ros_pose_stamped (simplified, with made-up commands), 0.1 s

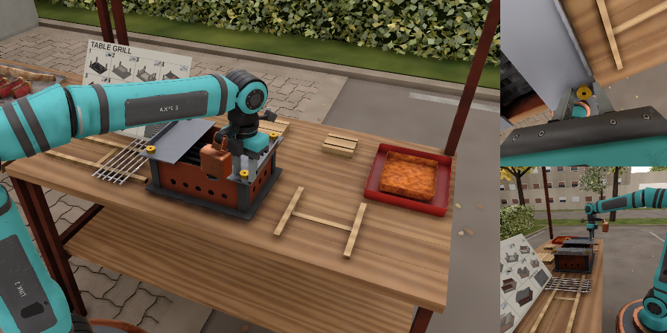R 555 -147 147, 0 0 -100, 7 -100 0, 36. Base. Camera -106 -711 796, 62 52 -59, 64 -77 0
pose: {position: {x: 0.5548, y: -0.1470, z: 0.1468}, orientation: {x: -0.999, y: -0.034, z: 0.001, w: 0.001}}
gripper: {position: 0.0358}
base: {forward: 0.0000, left: 0.0000, turn_left: 0.000}

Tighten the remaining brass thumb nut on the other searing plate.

pose: {position: {x: 0.5548, y: -0.1475, z: 0.1526}, orientation: {x: -0.999, y: -0.032, z: 0.001, w: 0.002}}
base: {forward: -0.0001, left: 0.0000, turn_left: 0.000}
